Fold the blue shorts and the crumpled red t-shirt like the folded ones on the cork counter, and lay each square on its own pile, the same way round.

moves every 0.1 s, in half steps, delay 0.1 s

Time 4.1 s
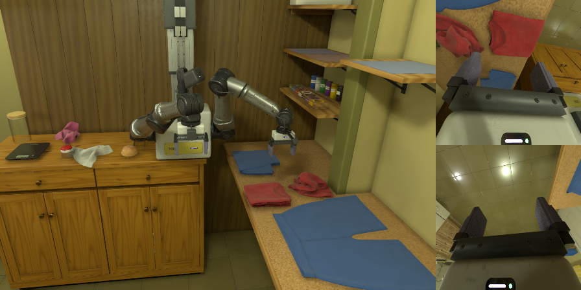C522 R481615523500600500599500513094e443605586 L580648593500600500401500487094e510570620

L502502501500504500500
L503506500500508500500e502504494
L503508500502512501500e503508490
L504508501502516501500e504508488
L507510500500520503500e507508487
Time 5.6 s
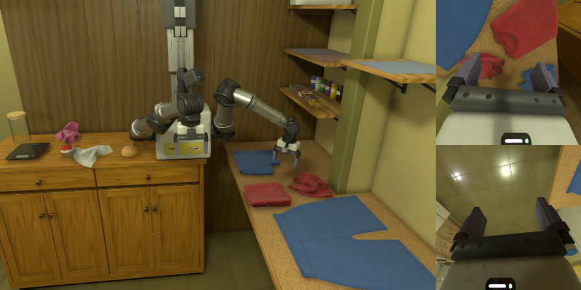C522 R481615523500600500599500513094e443605586 L587660594494600504419493558094e516579608

L516528504499554504500e514530473
L518528506499554504500e514530473
L517528507499554504500e514532473
L517528507498556503500e514534473
L519528508497558505500e514536473
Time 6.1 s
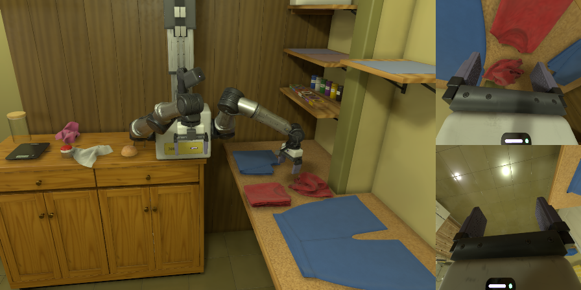C522 R481615523500600500599500513094e443605586 L591667596492599506458491590094e520587601

L519526508497558505500e515536476
L519526508499558504500e515536476
L517526510499556504500e514536478
L517526510497556505500e514536478
L519526511497556505500e514536481
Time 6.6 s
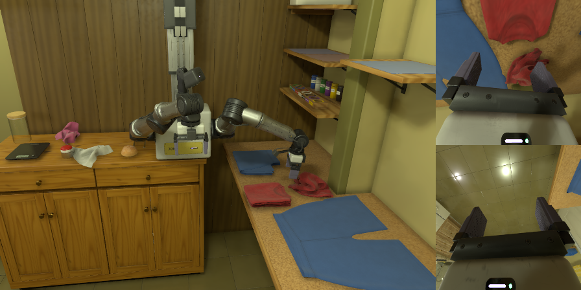C522 R481615523500600500599500513094e443605586 L596674598492599509511492599094e524597594

L519524511498554503500e513536482
L517522510498552503500e510536483
L516520509498550503500e510534485
L517520510498548503500e510532485
L516518512499546504500e511532488
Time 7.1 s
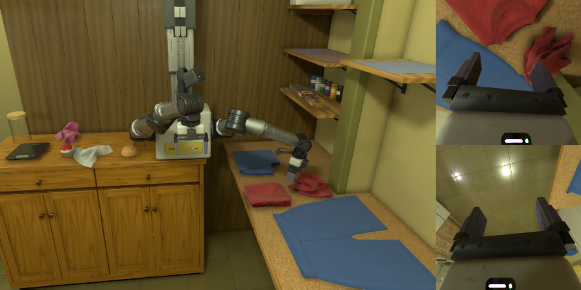C522 R481615523500600500599500513094e443605586 L601681601493599510558496582094e527607589

L515518510500544503500e508530489
L514516508499540502500e507526490
L513514507499536502500e507524490
L510512507500532503500e506524492
L510510507500528503500e506520495
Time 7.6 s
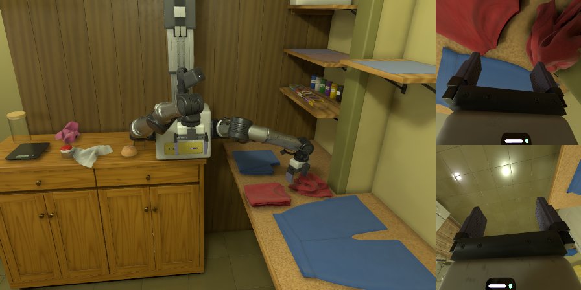C522 R481615523500600500599500513094e443605586 L605685604494599512584498554094e530615587

L508508506499526502500e506518495
L506508505499522502500e503514495
L505506503499516502500e502512497
L505504503500512500500
L503502502500508500500
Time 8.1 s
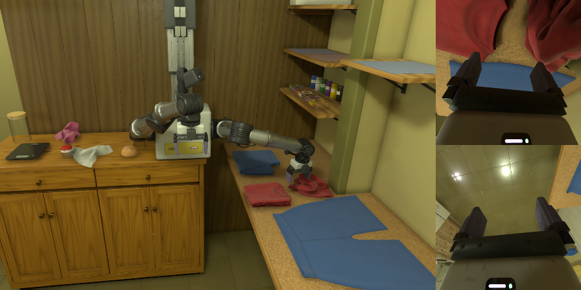C522 R480615523500600500599500513094e443605586 L607687605495599513593500536094e531619585

L502502501
hold
hold
B500501500
B500505498
B500514495
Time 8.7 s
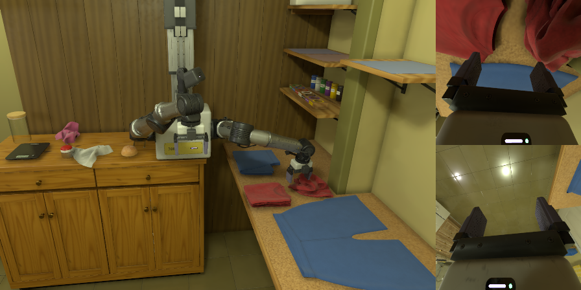C522 R481615523500600500599500513094e443605586 L607687605495599513594500533094e532619585

B500525492
B500535489
B500544485
B499552482
B497558480
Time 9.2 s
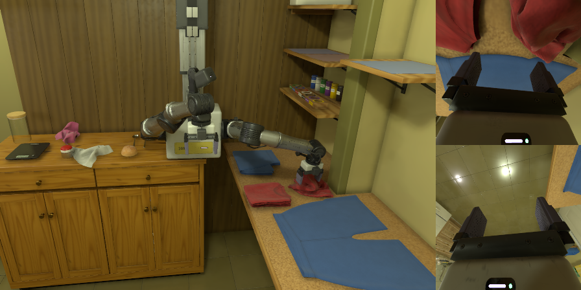C522 R491615524500600500600500509094e455605589 L621688601496599513596500529094e543619584

B497562479
B496566478
B494567477
B494566477
B493563478
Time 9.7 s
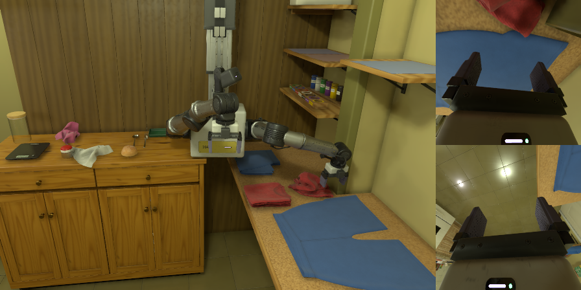C522 R514615528500600500600500500094e481605595 L649687594497599513598500521094e569619584

B492559479
B492554481
B492546483
B493538486
B494529490
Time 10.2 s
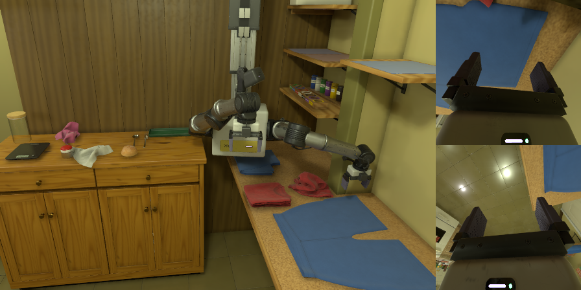C522 R532615532500600500600500493094e506605601 L672687588498599513599500514094e593619583

B496520493
B498510496
hold
hold
hold
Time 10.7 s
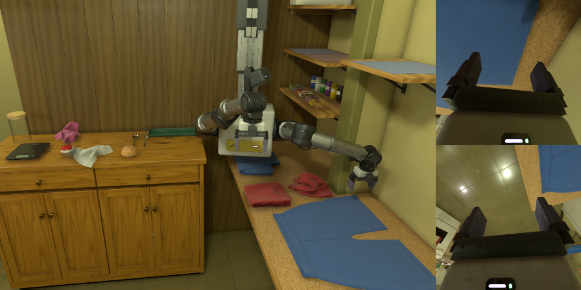C522 R536615533500600500600500491094e513605603 L677687586498599513599500512094e600619583

hold
hold
hold
hold
R506514502500508500496e463466508 L500502503500500500494
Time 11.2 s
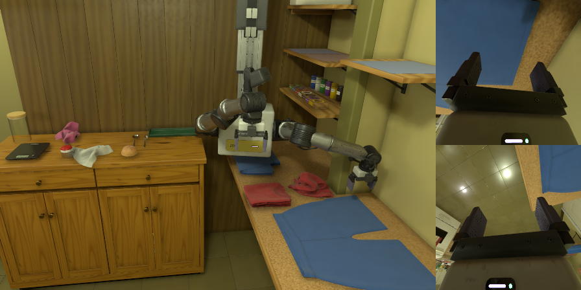C522 R536615533500600500600500491094e513605603 L677687586498599513599500512094e599619583

R513526507500516500500e439448513 L502506504
R515532513500520500492e445458512 L501510506500500500489
R523544516500524500500e459472510 L503512510498500499500
R529558521500528500497e465478507 L506514512498500499486
R534568524500530500500e467492501 L507516515
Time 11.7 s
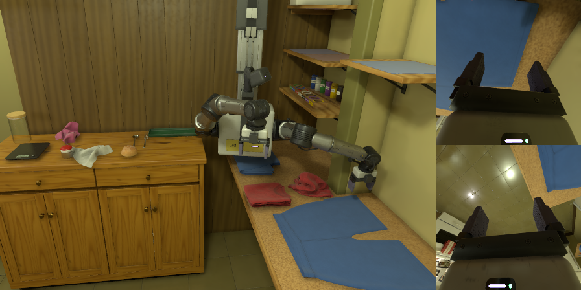C522 R542626536500600500596500471083e500595605 L678690588499599513599500513077e601620583

R537574524498530499496e477500498 L505518513497500500495
R539580525500528497500e488502499 L505520513
R541584529501528498496e500504497 L507520515498500499494
R543586529500530500500e501514491 L506520516
R543588529500530500496e503522485 L506518516500500500494
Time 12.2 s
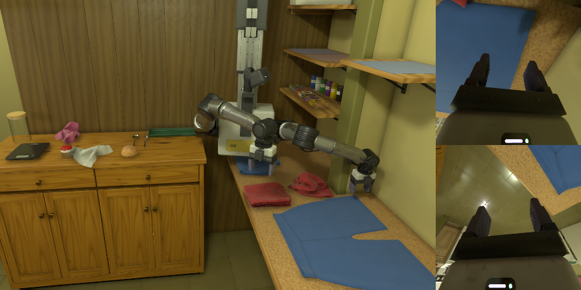C522 R551646543500600500586500448075e498595605 L680695592499599511599500513066e603622582

R543588529500530500500 L504518515499500502500
R543586529500528500497 L503518512
R542586528500528500500e513536482 L503518512498500499500
R539582525501530498496e510544480 L502518511498500499497
R534580524501530498500e514540483 L501518513
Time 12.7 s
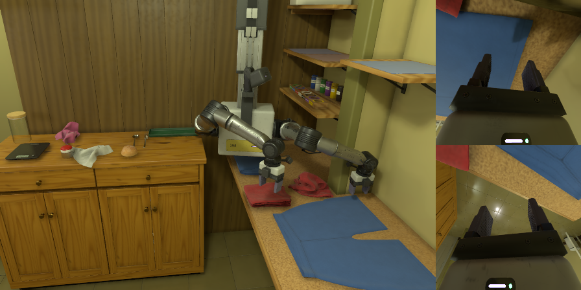C522 R563670551500600500568500427064e501602601 L681700596499599510599500513057e606623582

R532576523500528500496e516540484 L501518513
R530568519500528500500e514542483 L501518513
R526562516500528500497e512544484 L501520513500500500496
R521558515500526500500e508544486 L501518513
R519556514498520499500e505546486 L501518513
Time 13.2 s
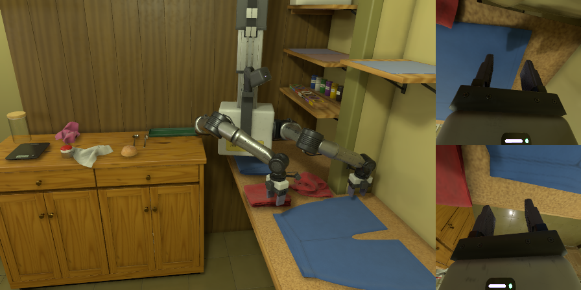C522 R571689556500600500546500411057e505614597 L681705599499599510599500512053e608626581

R518554513498518499500e510538490 L502518511
R518552513500518500495e511540491 L502518511500500500497
R517550510500518500500e510546490 L500516510
R516550509500518500497e506546492 L500514510
R513544509500518500500e511534495 L499512509
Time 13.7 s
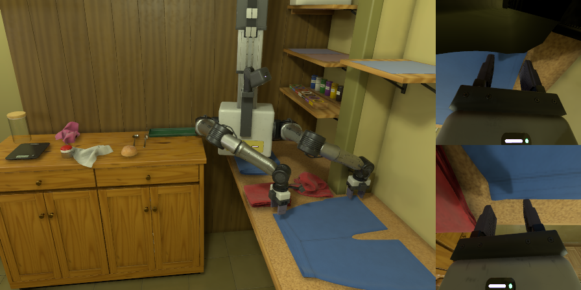C522 R576704560500600500529500404049e507626594 L681710602499600510599500512050e610628581

R511538508500518500497e510522500 L500512507500500500496
R510528507500518500500e510518500 L501510506
R508522506500516500500e506518499 L502506504
R503512502500510500500e501512498 L500502503
Re497508498
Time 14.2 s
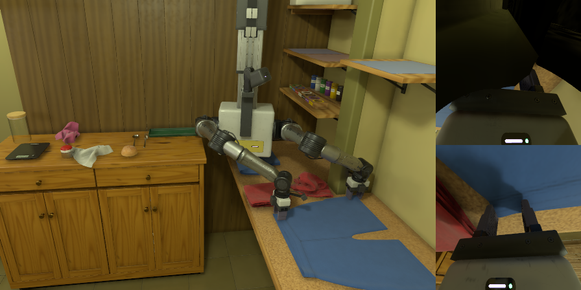C522 R578712562500600500514500401046e510633593 L681712604499599510599500512046e611630581

hold
R500500500
L500500500
R500504500 L500504500
R500508500 L500506500
R499510502 L500508500
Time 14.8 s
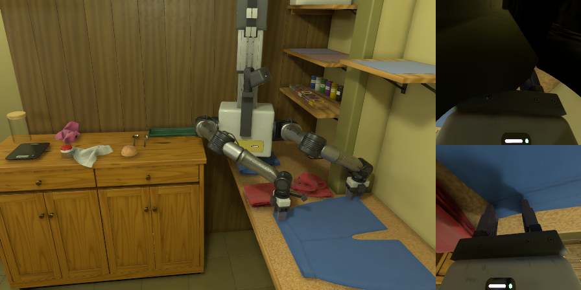C522 R578712561500600500513500401046e510634593 L681712604499600510599500512046e611630581

R499510502e495516497 L498510499
R499510502e492516497 L498510499
R500508500e494514498
R500506500e496510499 L497504500
hold
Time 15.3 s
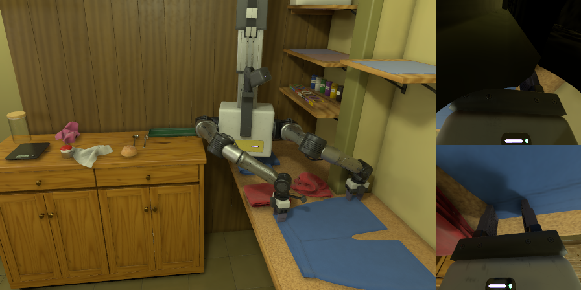C522 R578715562500600500513500401046e509637592 L681714604499600510599500512046e611631580

hold
hold
R498506499500500500495 L497504500502500501495
R498506499500500500490 L496504499502500501490
R498506496 L493504500502500501490
R499506494500502500490 L493504500500500500490
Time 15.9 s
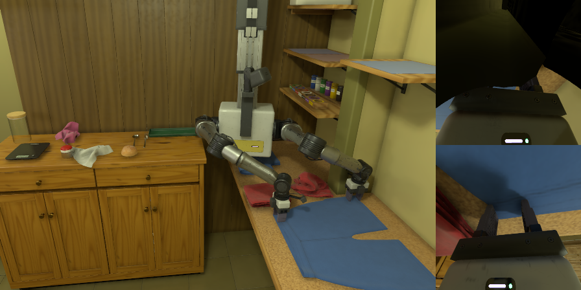C522 R578715561500600500513500401043e509638592 L681714604499599510599500513039e611631580

R500506497500502500493 L494504501
R500506497500500500490 L494504501499500502494
R498506496 L492504501
R498504496502500501497 L492504501502500501496
R499504494 L490504500
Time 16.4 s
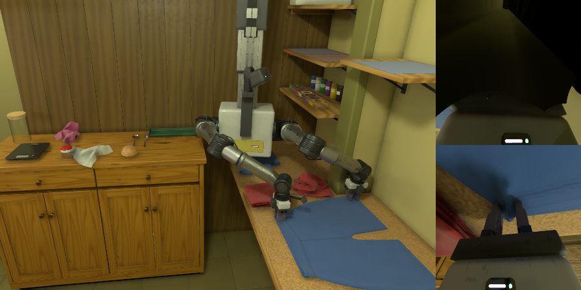C522 R578715560501600500513500401024e509638592 L679714604499600510599500513025e610631580

R499506494499500502495 L491504499502500501495
R497504493 L491504499
R499504494500500500495 L493504500500500500495
R499504492 L490504500
R497504493500500500492 L490504500500500500494
